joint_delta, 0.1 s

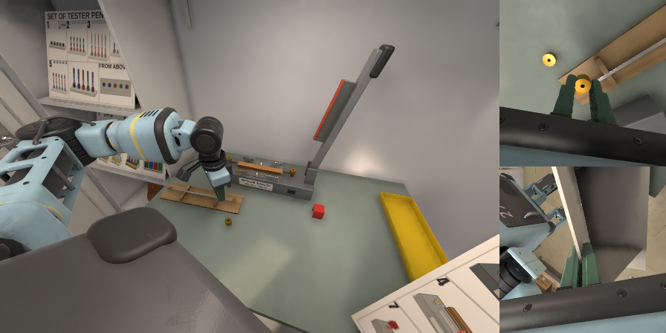R joints 155 65 -110 107 -40 107 -8, 353 -311 281, -41 28 -87, 72 -49 -50, 3. L joints 112 73 -88 125 88 -89 25, 403 339 82, 2 -1 -100, 44 90 0, 20. Torso joints 424. Base. Head 37 39. Camera 174 51 483, 62 46 -63, 60 -80 0

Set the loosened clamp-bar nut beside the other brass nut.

R499499500498502501500498 L467539497557475519273480 B500500500 E500500
